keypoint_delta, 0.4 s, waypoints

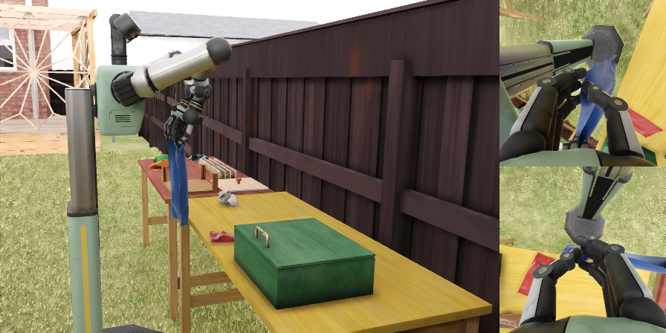R -294 250 1955, -43 89 -15, -54 -12 83, 0, tips 0 -10 144, 23 -2 145, 0 7 149, -23 -2 145. L -357 250 2125, -43 89 -15, 83 46 31, 0, tips 0 7 146, 23 -3 146, 0 -10 149, -23 1 146. Base. Camera 634, 0 18 98, 100 -1 0

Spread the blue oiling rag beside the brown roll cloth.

R500512500t500505498i500500500m500491496r500500500 L499513501506502499498498496t500490495i500502499m500511496r500502499 B500500500
